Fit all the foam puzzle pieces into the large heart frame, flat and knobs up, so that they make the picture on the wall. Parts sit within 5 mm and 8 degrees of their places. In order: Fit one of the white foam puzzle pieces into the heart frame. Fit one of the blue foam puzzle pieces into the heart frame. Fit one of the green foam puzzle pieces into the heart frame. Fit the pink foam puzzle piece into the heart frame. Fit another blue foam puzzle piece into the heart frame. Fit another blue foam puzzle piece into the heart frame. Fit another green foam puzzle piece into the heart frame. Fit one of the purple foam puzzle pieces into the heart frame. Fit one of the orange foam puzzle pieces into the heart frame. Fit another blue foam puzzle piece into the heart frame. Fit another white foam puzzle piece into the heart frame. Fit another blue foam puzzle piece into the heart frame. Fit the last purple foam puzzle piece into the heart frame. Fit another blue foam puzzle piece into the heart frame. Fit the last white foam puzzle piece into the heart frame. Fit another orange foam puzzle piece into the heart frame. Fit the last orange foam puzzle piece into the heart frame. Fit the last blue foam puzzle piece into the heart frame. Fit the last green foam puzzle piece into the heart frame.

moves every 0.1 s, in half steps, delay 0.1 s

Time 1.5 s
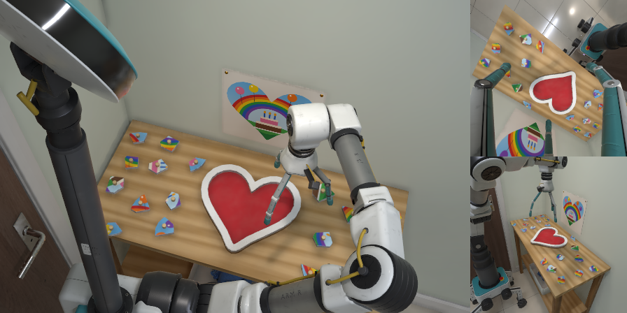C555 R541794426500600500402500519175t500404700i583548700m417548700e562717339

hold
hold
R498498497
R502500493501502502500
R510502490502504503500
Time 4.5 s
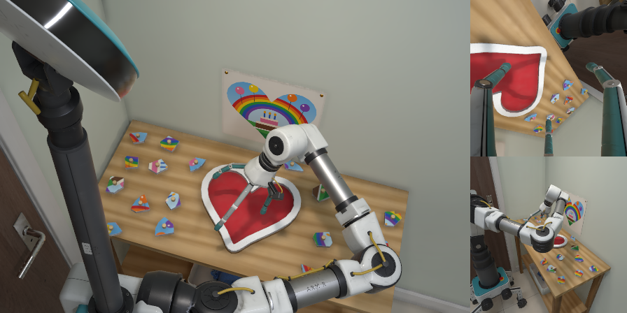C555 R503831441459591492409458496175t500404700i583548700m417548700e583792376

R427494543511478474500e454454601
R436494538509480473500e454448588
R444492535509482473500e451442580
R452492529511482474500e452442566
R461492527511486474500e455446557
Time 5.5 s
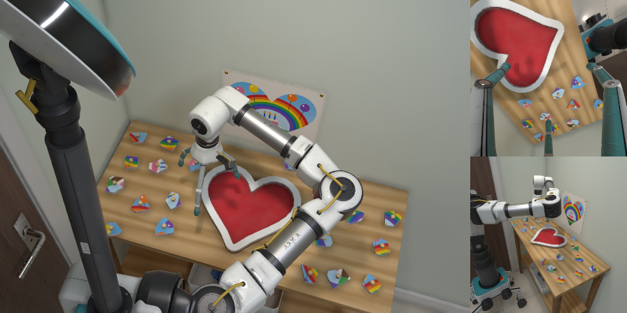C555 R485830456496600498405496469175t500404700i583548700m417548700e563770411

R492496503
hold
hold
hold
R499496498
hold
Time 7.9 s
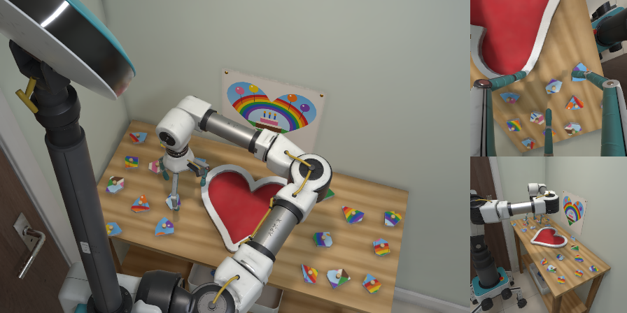C555 R467847461500600500406500467107t500441700i552530700m448530700e547775425

R466530505t500512500i490494500m510494500
R477520503t500512500i490494500m510494500
R487514500t500512500i490494500m510494500
R494512499t500512500i489494500m511494500
Rt500512500i489494500m511494500
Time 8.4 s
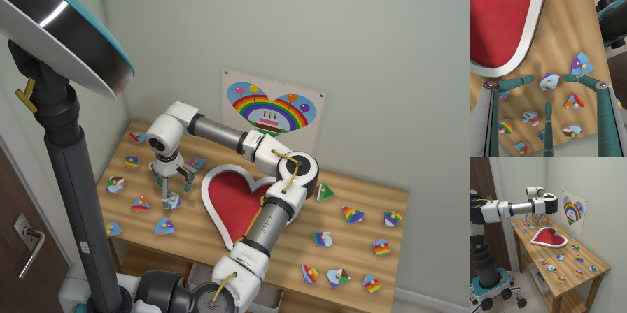C555 R460855463500600500406500467069t500460700i536521700m464521700e542778429

Rt500513500i489494500m511494500
Rt500513500i489494500m511494500
Rt500506500i490494500m510494500
Rt500505500i495497500m505497500
Rt500504499i497498499m503498499
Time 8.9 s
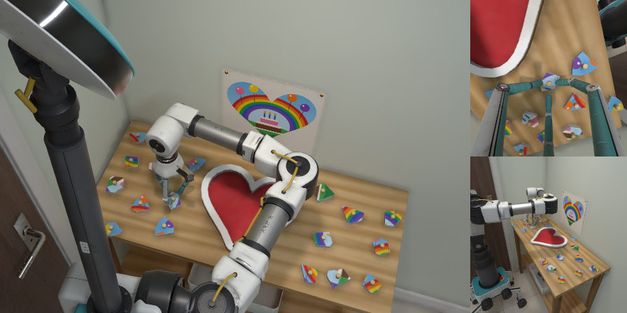C555 R460856463500600500406500467029t500480700i519511700m481511700e542779429

Rt500510497i490494496m510494496
Rt500501500i499499500m501499500
R498500497t500497501
hold
hold
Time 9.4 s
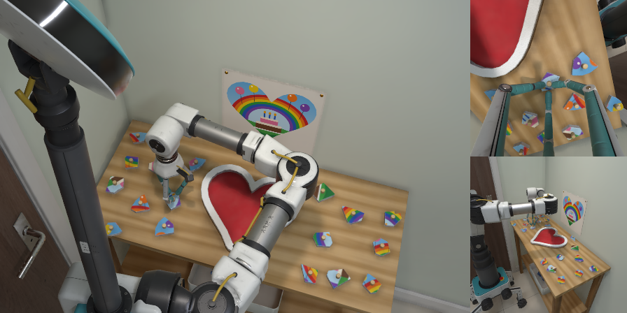C555 R460856463500600500406500467019t500484699i514508699m486508699e542779429

R497498500
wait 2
R496510498t500501500i499500500m501500500
R496524498t500502500i497499500m503499500
R496530498t500503499i496498499m504498499
R499526498t500507498i491495497m509495497
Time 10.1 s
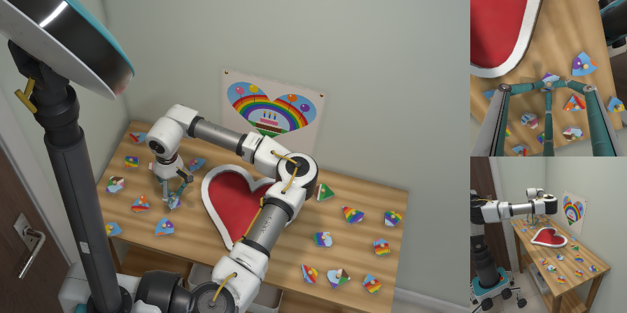C555 R460858463500600500406500467019t500484699i514508699m486508699e541780429

R499516498t500504500i497498500m503498500
Rt500502501i498499501m502499501
Rt500499500i499499500m501499500
Rt500504498i493496497m508495497
Rt500507497i490494495m510494495
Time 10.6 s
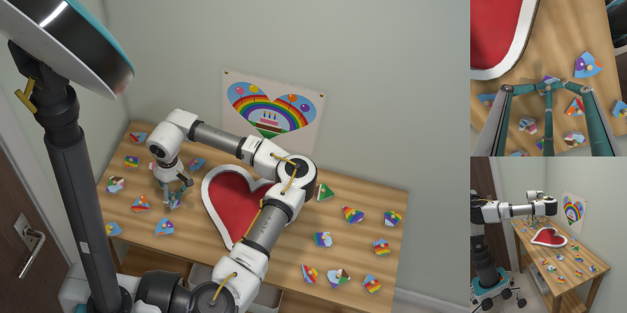C555 R460862463500600500406500467010t500488699i509506699m491506699e541782429

R499494498i491495496
R499476498t500508497i490495496m510494496e503484498
R500456497t500508498
R512444496500496500500
R531444494500488500500
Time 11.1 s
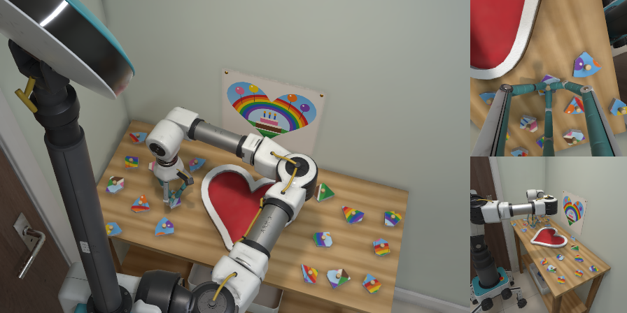C555 R460859463500600500406500467007t500489698i508505698m492505698e542780429

R562454488500478500500
R588466483500470500500
R614480478500462500500
R629490477500458500500
R637496476499454498500
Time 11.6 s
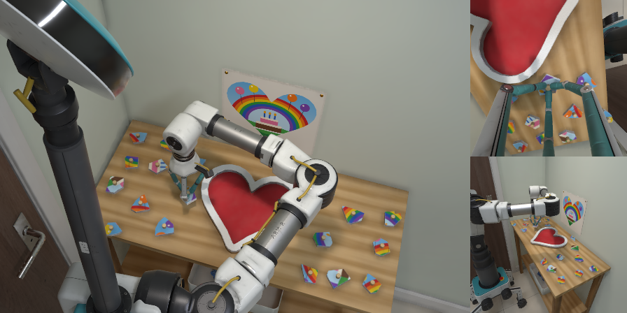C555 R474850460500600500412500452007t500489698i508505698m492505698e554776420

R640498476499454498500e592500397
R640498476500452497500e584500393
R637498476500454497500
R623500477499458498500
R607502482499464498500
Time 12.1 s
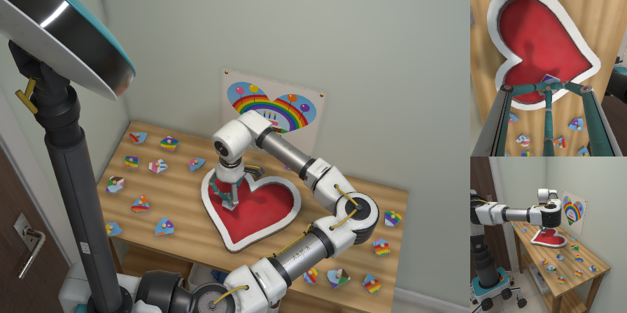C555 R506849455500600501435500424007t500489699i508505698m492505698e574777397

R578504486499472498500
R551506491500482497500i491494497
R525508493502490499500
R509510498
hold
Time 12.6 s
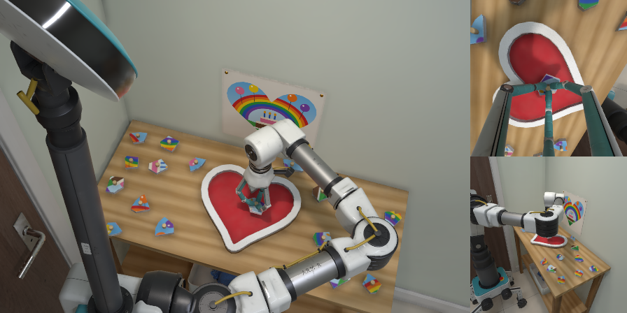C555 R523851452500600500451500413007t500489699i508505698m492505698e580779385

R497502500499500498500
hold
hold
hold
R498508494500496500500
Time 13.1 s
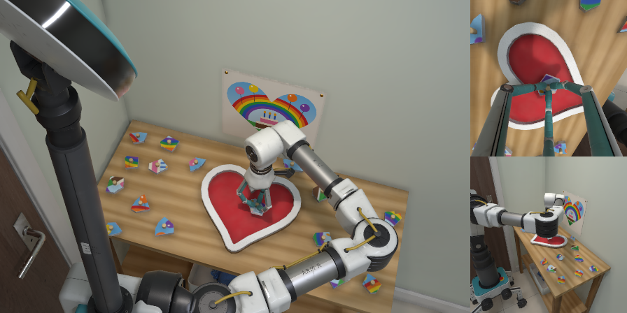C555 R523852452501600500451500413007t500489699i508505699m492505698e580779385

R497518492500494500500
R498526494
R498524497
R498522497
R498518497t500506498i493495497m508495497
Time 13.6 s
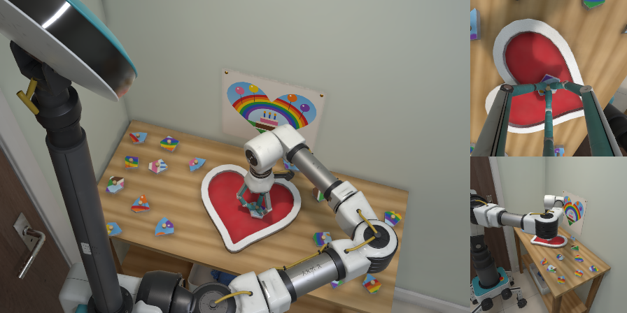C555 R523856451501600500454500411007t500489699i508505699m492505698e581781384

R499512498t500502499i498498499m503498499
R497506500t500499500i501500500m499500500
R497502500t500499500i501501500m499501500
Rt500498500i501501500m498501500
Rt500498500i502501500m498501500
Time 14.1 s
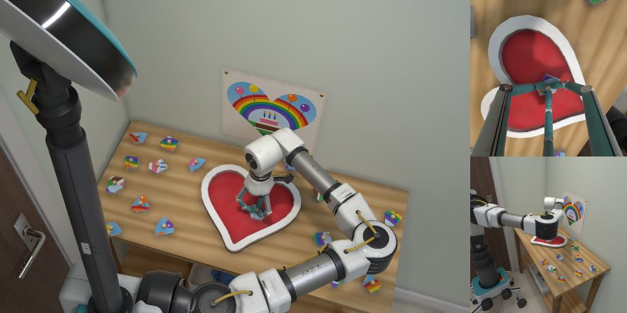C555 R523859451500600500454500411011t500487699i510506699m490506699e581782384

Rt500498500i502501500m498501500
Ri504502500m497502500
R499494498t500497500i504503500m496502500
R499480498t500495501i505503501m495503501
R494466499t500499501i501501501m499501501
R481462502
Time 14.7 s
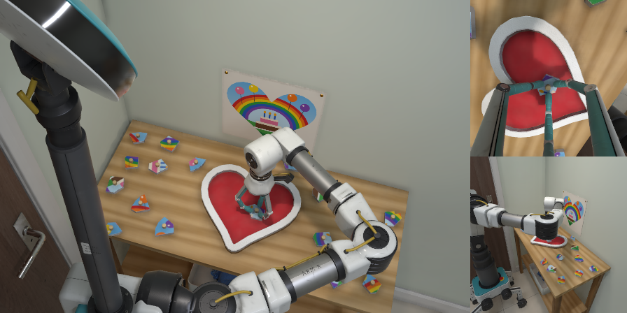C555 R523858451500600500454500411024t500481699i516509699m484509699e581782384

R459470506500498500500i499499500m501499500e488486527
R428480514e476488551
R400486521500496500500e460490576
R372490527500496500500e441494598
R355496530500496500500e428496607
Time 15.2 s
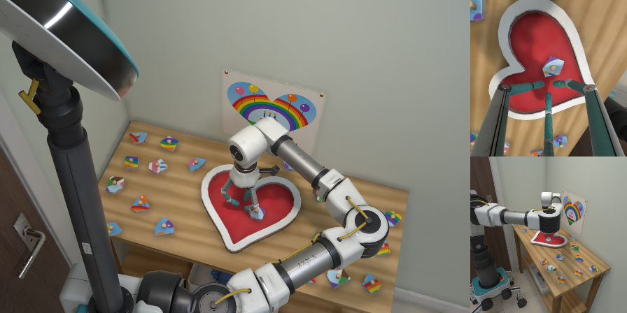C555 R510853454500600500455500411022t500483700i515509700m485509700e577779393

R346498532500496500500
R343498531501496502500
R343498532501494502500
R343498532
R344498533501496502500
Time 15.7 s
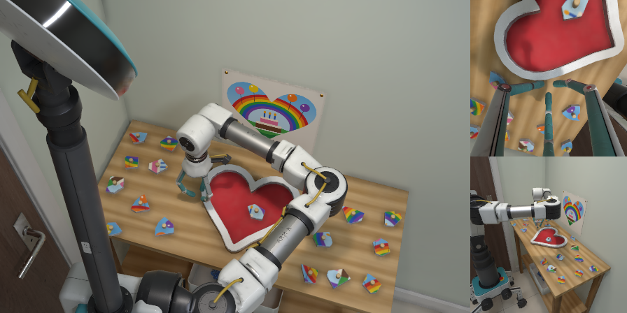C555 R477853462500600500458500409022t500483700i515509700m485509700e557778418

R344498533503496500500
R346498532503494500500e368496568
R346498532
R346498532501496502500
R347500531501496502500
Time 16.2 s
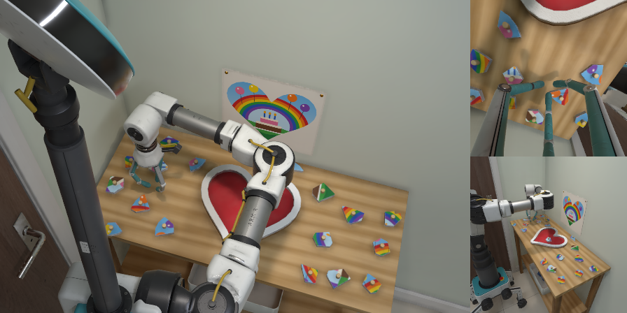C555 R443852470501600500461500408022t500483700i515509700m485509700e528778436

R361502528501496502500
R380502524503496500500
R411506518
R440508510
R469512506
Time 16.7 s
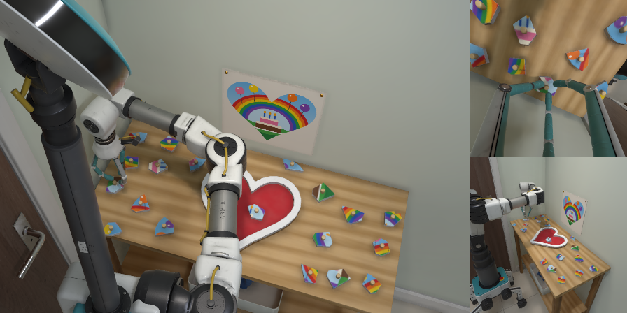C555 R416854476501600500464500407022t500483700i515509700m485509700e499778442

R487512502
hold
hold
hold
R499514496t500501500i499499500m501499500
R501528494t500503500i497498500m503499500
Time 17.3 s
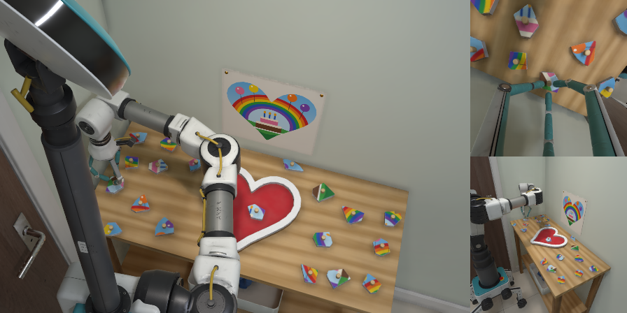C555 R413856477500600501464501407022t500483700i515509700m485509700e496780443

R501534494t500503499i496498499m504498499
R500528497500498500500t500508498i491495497m509495497
R499516498t500505500i496498500m503498500
Ri498499501m502499501
Rt500501499i498499499m502499499
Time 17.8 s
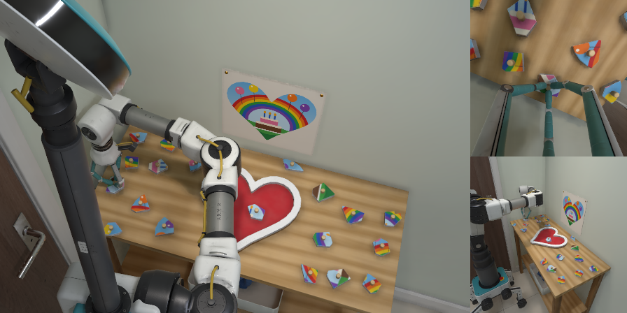C555 R414861477500600501465501407009t500489699i509505698m491506698e496783443

Rt500505497i492495496m508495496
Rt500507497i489494495m511494495
R497496500i490494496m510494496
R497478500
R500456497
